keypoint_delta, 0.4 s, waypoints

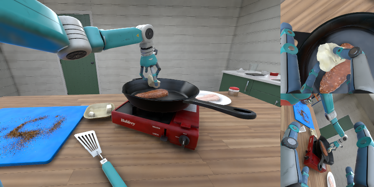R 223 -24 -9, -73 7 68, 64 -31 71, 126, tips 0 -73 123, 72 0 123, 0 72 123, -72 0 123. L 58 131 608, 19 95 26, 95 -24 20, 36, tips 0 25 123, 85 0 117, 0 -25 122, -75 0 122. Camera 1270, 0 34 94, 100 0 0

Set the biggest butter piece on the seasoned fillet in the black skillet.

R500500500499500500499500499 L499510493489502500517496506t500493497i500500500m500511496r500500500
